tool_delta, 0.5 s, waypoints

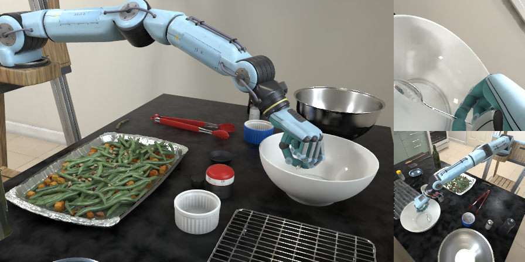R 240 381 718, 4 98 -20, 83 -14 -54, 0, tips 18 39 106, 19 50 107, 7 45 63, -10 43 56, -22 42 51. Camera 448, 1 38 92, 100 -3 0

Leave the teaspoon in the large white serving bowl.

R504498534500500500500t502515492i504485488m500500500r500499500l500500500
